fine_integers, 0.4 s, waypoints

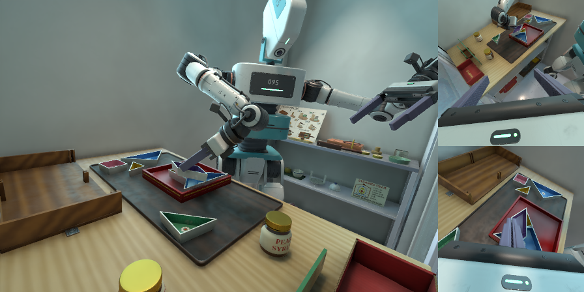R 470 -352 96, -34 -66 -67, -92 39 8, 2. L 501 200 282, 6 -74 -67, -100 -6 -2, 128. Camera 1070 -329 321, -96 12 -25, 10 99 9
46987,-35217,9598,13341,-19422,4943,162,50148,20046,28158,17791,-17004,8147,12800

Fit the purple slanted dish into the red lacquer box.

46529,-38676,9190,10383,-20820,3553,33,50151,20033,28134,17802,-16991,8153,12800
